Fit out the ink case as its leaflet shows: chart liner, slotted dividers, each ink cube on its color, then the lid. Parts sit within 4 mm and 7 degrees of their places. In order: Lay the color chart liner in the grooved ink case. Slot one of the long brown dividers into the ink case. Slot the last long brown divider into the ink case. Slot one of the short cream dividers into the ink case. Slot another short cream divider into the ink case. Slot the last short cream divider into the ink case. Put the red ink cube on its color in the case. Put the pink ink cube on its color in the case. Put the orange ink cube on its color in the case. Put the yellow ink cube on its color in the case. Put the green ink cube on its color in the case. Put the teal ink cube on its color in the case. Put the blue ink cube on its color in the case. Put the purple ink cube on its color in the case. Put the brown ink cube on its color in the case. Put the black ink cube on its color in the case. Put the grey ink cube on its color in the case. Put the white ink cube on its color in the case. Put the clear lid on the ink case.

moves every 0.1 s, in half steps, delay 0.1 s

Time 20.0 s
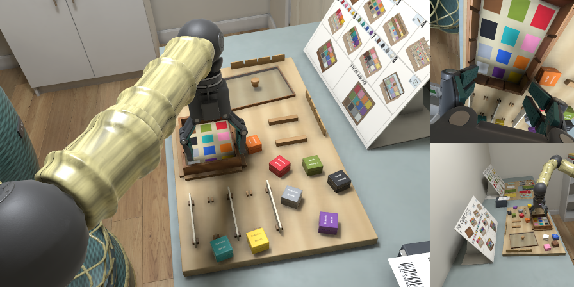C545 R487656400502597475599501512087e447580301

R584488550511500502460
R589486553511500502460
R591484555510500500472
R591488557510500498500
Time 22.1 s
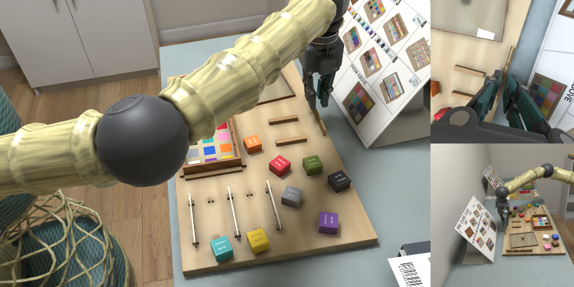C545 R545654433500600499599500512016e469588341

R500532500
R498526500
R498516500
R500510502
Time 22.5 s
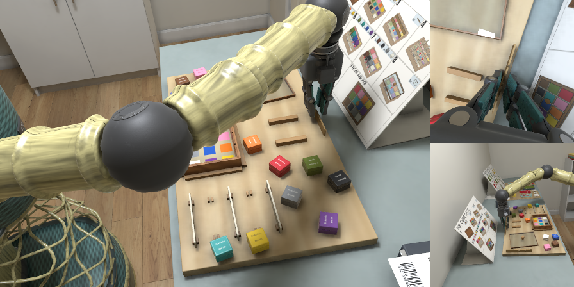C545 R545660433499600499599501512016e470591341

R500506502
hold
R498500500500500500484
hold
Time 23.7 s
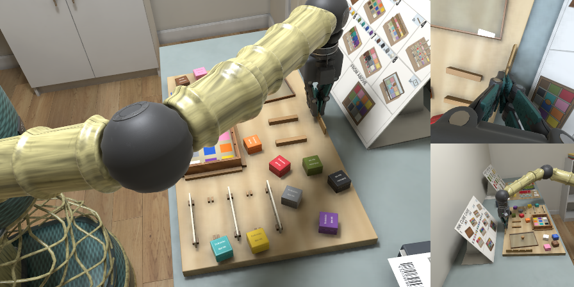C545 R545659433499600499599501512002e470590340

R467446491
R436450480
R415460471
R406476469500502502500
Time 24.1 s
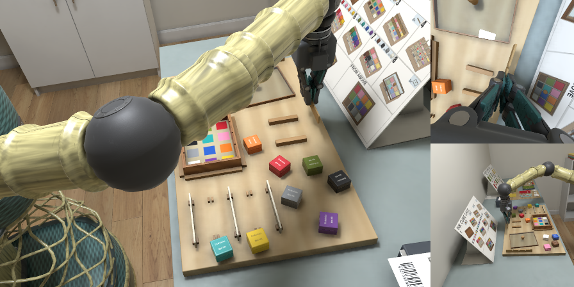C545 R538649431500600499599500512002e466585335

R402488468
R402494468500502502500
R402498468
R402502468499502502500
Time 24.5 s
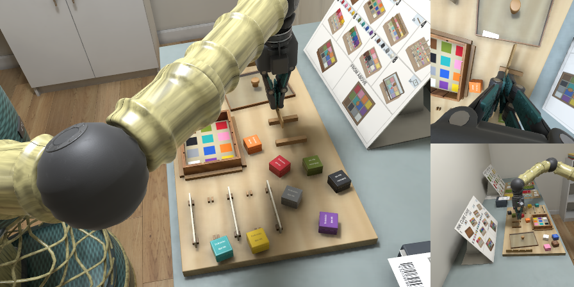C545 R517645424500600500599500511002e459581320

R402508468e472508441
R404514469499502502500
R417520472500504502500
R431524479
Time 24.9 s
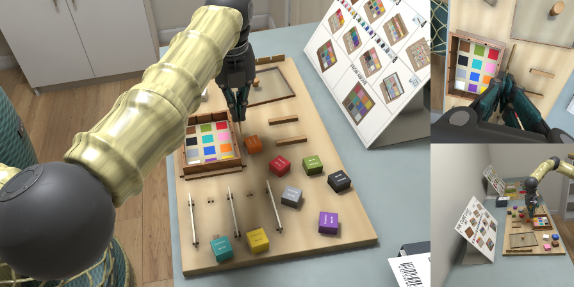C545 R496646417500600499600500509002e452582306

R454524486499498502500
R475520491499496502500
R491512496500496502500
R498506500
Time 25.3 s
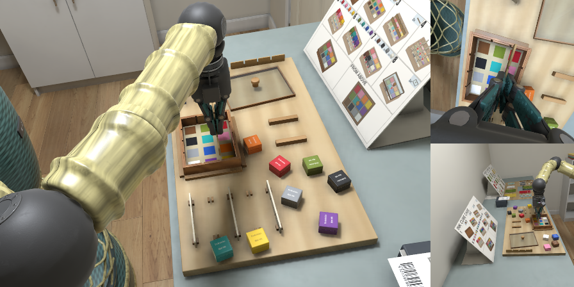C545 R486651414500600499600500510002e449583301

hold
hold
hold
hold
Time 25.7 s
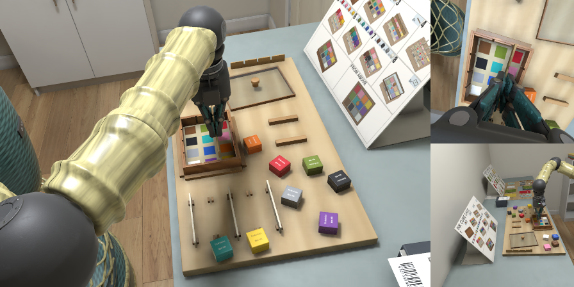C545 R485652414499600500599501511002e449584300

R498504500498498500500
R496508501498496500500
R498508500
R500504500500498500500
hold
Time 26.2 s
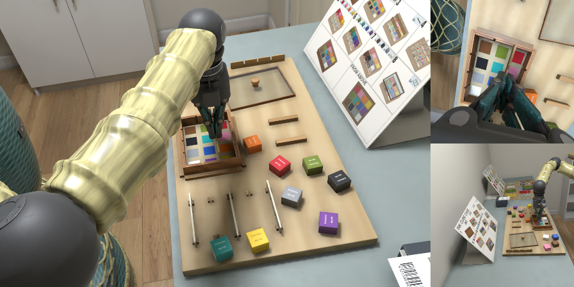C545 R485653414499600499599501512002e449584301

R500500502
R502500501
hold
hold
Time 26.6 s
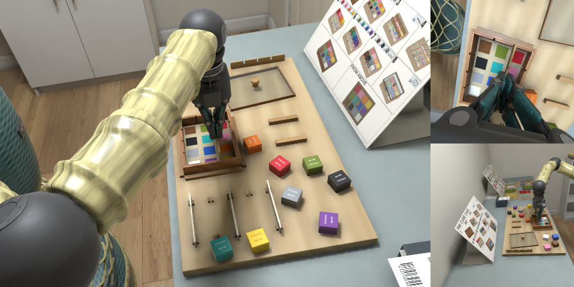C545 R486653414499600499599501513002e449584301

R498500500
R496500501
R496502501
R498504500
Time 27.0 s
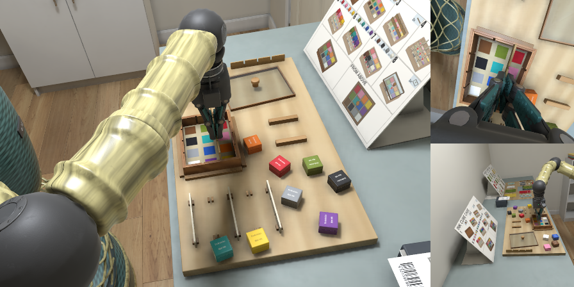C545 R485654414499600499599501513002e449584301

R500504500
hold
R500502502
hold
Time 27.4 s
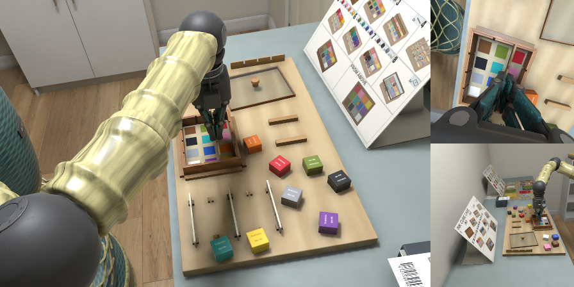C545 R485654414499600499599501513002e449585301

hold
R498504500
R498512500
R500516500
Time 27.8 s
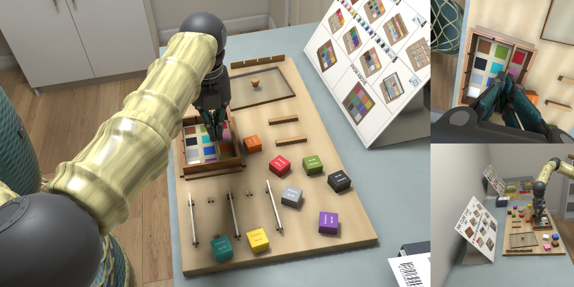C545 R485655414499600499599501513002e449585301

R500516500
R500514500
R500512500
R499508502
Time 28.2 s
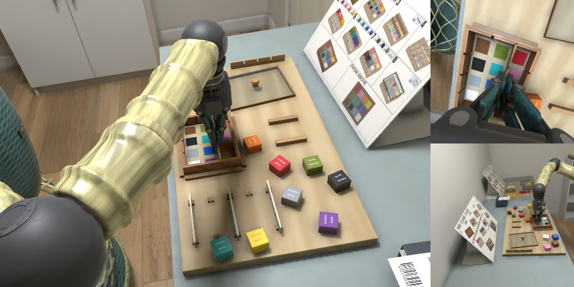C545 R485659414499600499599501513002e450586301

R499504502
hold
R500500500
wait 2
R498500500500500500510
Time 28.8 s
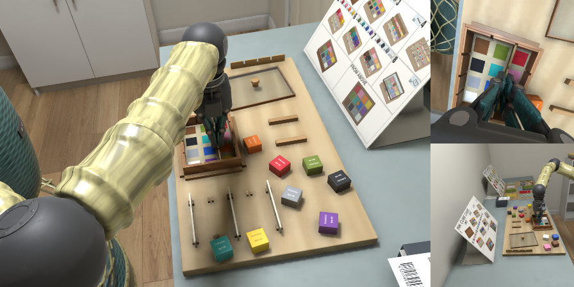C545 R485660414499600499599501513002e450586301

R498500500500500500506
hold
hold
hold
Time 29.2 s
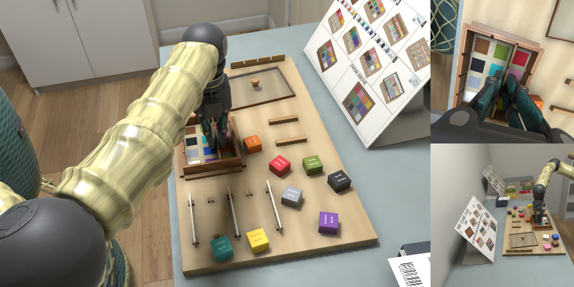C545 R485660414499600499599501513012e450586301

hold
R500492502
R500484502
R498476500
R501468506500502500504
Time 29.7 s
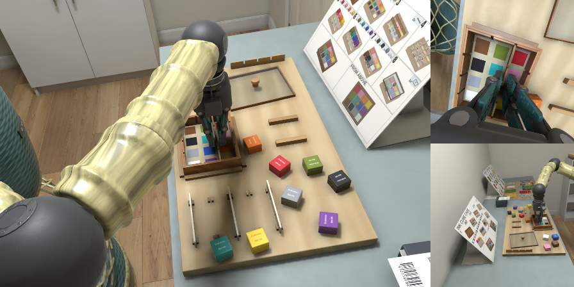C545 R485658414499600499599501513012e450586301

R512460534500514500500
R524458568500530500500e526468566
R534466593500544500500e535464588
R538478600500552500500e535464598
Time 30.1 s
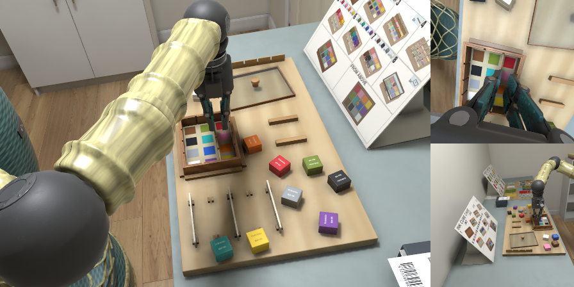C545 R488650421499600499600501502016e452581308

R539486604500556498500e533466605
R539492604500558498500
R539496606501558498500
R539498606501558498500
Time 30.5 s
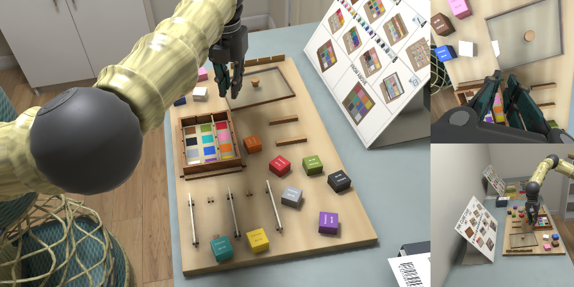C545 R497647443499600499592501462016e460573331

R539502604501558498500
R539504606501558498500
R539508604500558498500
R538514600500558498500
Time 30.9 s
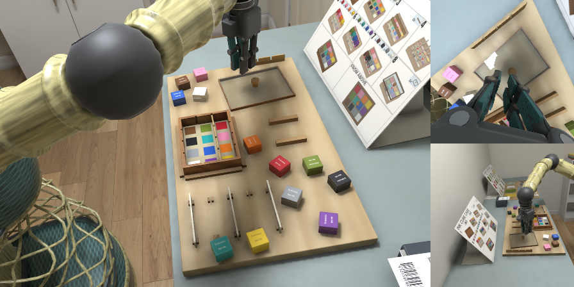C545 R506647466499600499567500426016e464570356

R536520592501558498500
R530522577501556498500
R521524553501548498500
R513520530501536498500
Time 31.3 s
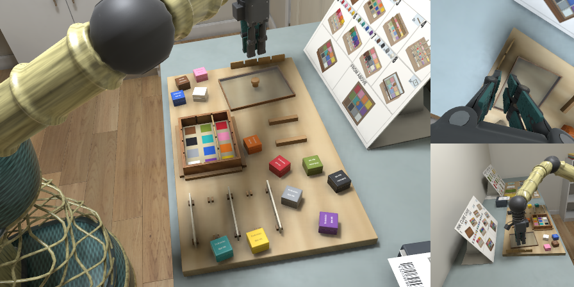C545 R513651486499600499530499405016e465571379

R507512511500520498500
R502506501500508500500
hold
hold
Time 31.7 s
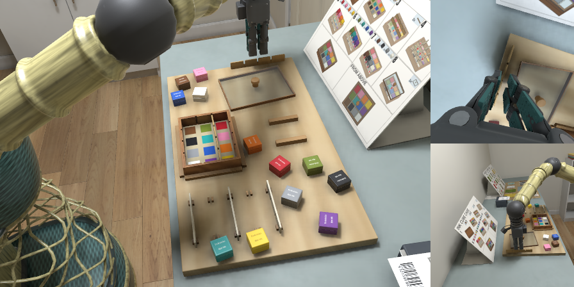C545 R515654490499600499513499401016e465572384

hold
hold
hold
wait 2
R500514498
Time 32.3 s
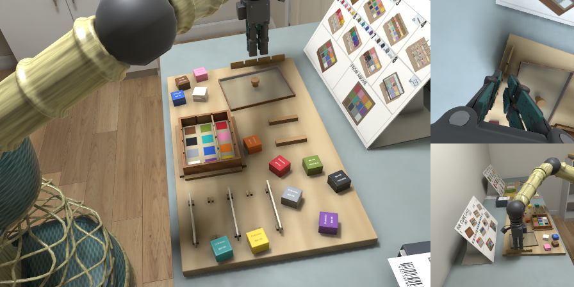C545 R515654490499600499513499401016e465572384

R500530498
R500534498
R498528500
R498518500500500498500
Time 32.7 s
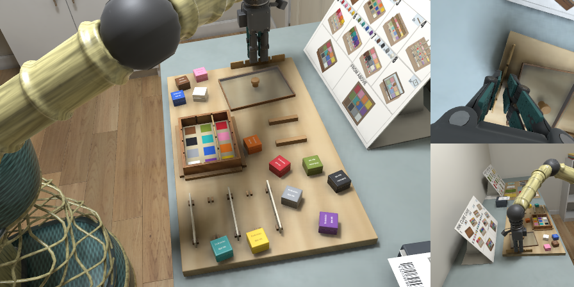C545 R515660490499600499513499401016e466574384

R500512500
hold
hold
R500498500500500500484
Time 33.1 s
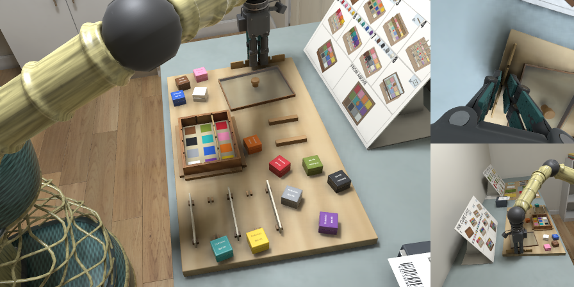C545 R515662490500600499513499401016e467575384

hold
hold
hold
hold
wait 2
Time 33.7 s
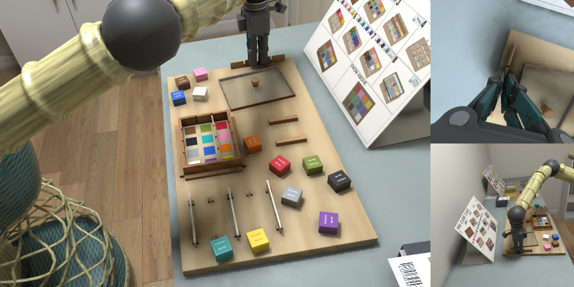C545 R515662490500600499513499401002e467575384

hold
hold
hold
R498490500
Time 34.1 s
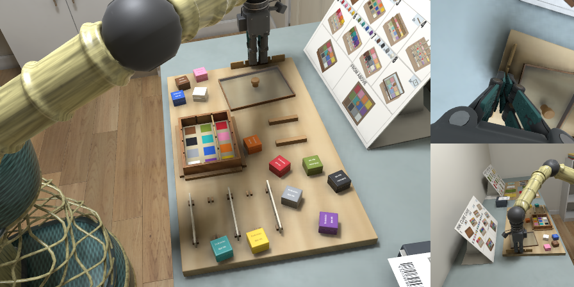C545 R515662490500600499513499401002e467575384

R498476500
R500460500
R497450495500498500500
R482450467500486500500
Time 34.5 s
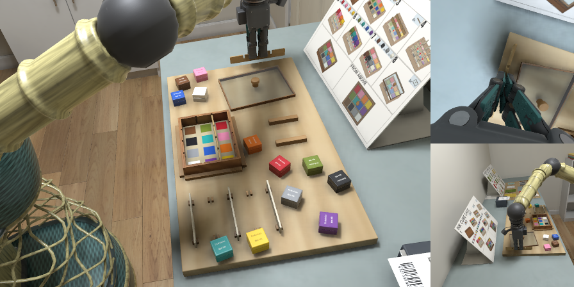C545 R515655489500600499513499401002e466572384

R467456438500474500500
R460464417500462500500
R456476410500454502500
R454486408500450502500
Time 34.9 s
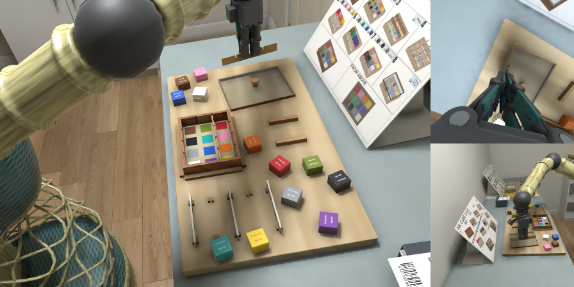C545 R508647476501600499534499406002e463567370

R454490408499450502500
R451494407499450502500
R453498406499450502500
R453500406499450502500
